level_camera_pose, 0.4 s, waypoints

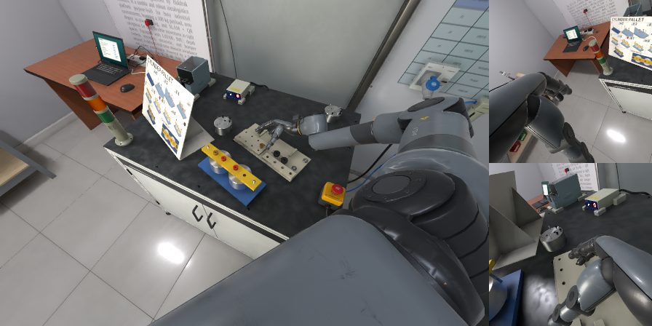R 84 594 560, -74 60 -30, -30 12 95, 96, tips 17 -10 123, 29 103 124, 6 103 125, -13 40 67. L -525 122 74, 0 100 0, 48 0 -88, 96, tips 17 13 122, 29 -106 123, 6 -107 125, -18 -107 121. Base. Head -28 54. Camera 674, 0 81 58, 100 0 0
R521648390426560470470512595096t500500500i500500500m500500500r500500500 L369530269500600500548500412096t500500500i500500500m500500500r500500500 B500500500 E500500

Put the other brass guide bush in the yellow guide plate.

R520649389444581482479508598062t500517501i498481500m500480500 L369530268500600500548500412096
